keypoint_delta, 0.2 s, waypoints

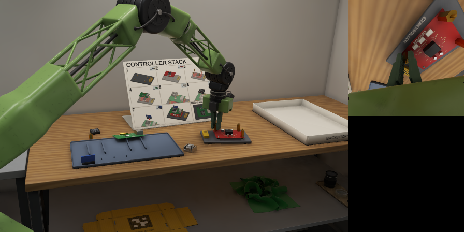R 181 555 1413, -1 100 0, 85 1 -52, 12. Base. Camera 1402, 1 33 94, 100 -2 0

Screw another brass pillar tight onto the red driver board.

R499502500506500498495500501 B500500500
